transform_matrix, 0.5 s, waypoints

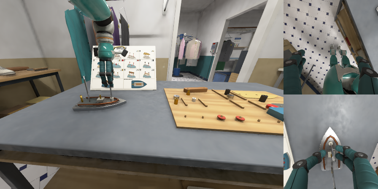R 518 -297 102, -3 5 -100, -68 73 6, 23, tips 0 -21 146, 12 20 147, -12 19 147. L 338 155 307, 0 0 -100, 0 -100 0, 126, tips 0 75 145, 12 -74 147, -12 -74 147. Base. Head -52 23. Camera 165 -73 212, 57 -72 -39, -78 -62 0
right matrix: -0.732 -0.680 -0.034 0.518 -0.681 0.730 0.053 -0.297 -0.011 0.062 -0.998 0.102; gripper: 0.023; thumb: 0.000 -0.021 0.146; index: 0.012 0.020 0.147; middle: -0.012 0.019 0.147
left matrix: 1.000 0.000 -0.003 0.338 0.000 -1.000 -0.004 0.155 -0.003 0.004 -1.000 0.307; gripper: 0.126; thumb: 0.000 0.075 0.145; index: 0.012 -0.074 0.147; middle: -0.012 -0.074 0.147
base: 0.000 0.000 0.000
head: -0.901 0.401

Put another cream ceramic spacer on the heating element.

right matrix: -0.767 -0.641 -0.035 0.473 -0.642 0.765 0.049 -0.334 -0.005 0.060 -0.998 0.153; gripper: 0.024; middle: -0.012 0.020 0.147
left matrix: 1.000 0.000 -0.002 0.338 0.000 -1.000 -0.004 0.155 -0.002 0.004 -1.000 0.308
head: -0.899 0.400
